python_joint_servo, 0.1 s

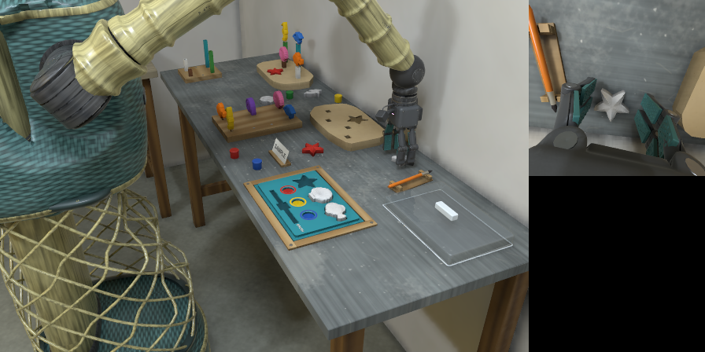R joints 124 0 10 83 -13 -42 16, 860 -136 812, 0 -1 -100, 0 100 -1, 75. Torso joints 572. Base. Camera 262 -1276 1497, 16 84 -52, 98 -21 -4
arm.servo_j([2.161, -0.001, 0.172, 1.452, -0.228, -0.725, 0.272])
arm.gripper.move(0.075)
torso.move(0.572)
base.move(0.000, 0.000, 0.000)

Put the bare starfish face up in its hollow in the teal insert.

arm.servo_j([2.152, -0.004, 0.170, 1.451, -0.228, -0.714, 0.273])
